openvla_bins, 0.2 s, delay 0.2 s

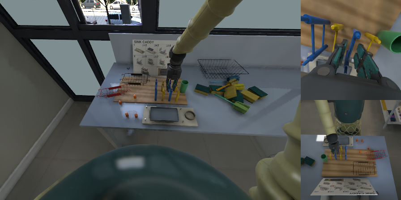R 141 -94 697, -1 65 76, 100 4 -3, 30. Camera 574, 0 -65 -76

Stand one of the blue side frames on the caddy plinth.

128 128 128 128 129 128 68
